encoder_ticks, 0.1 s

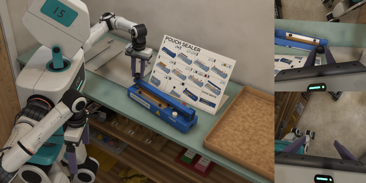R joints 161 78 -118 125 -53 115 -128, 261 -340 265, 0 0 -100, 0 -100 0, 128. L joints 98 74 -78 122 -77 106 127, 353 327 155, 0 0 -100, -97 22 0, 34. Torso joints 345. Base. Camera 581 -1134 1250, -12 77 -63, 98 18 3
3885,2934,701,3473,1447,3360,595,128,3164,2891,1163,3434,1169,3250,3490,34,345,0,0,2048

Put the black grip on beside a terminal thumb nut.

3885,2934,701,3473,1447,3360,595,128,3161,2893,1161,3437,1165,3246,3488,28,345,0,0,2048
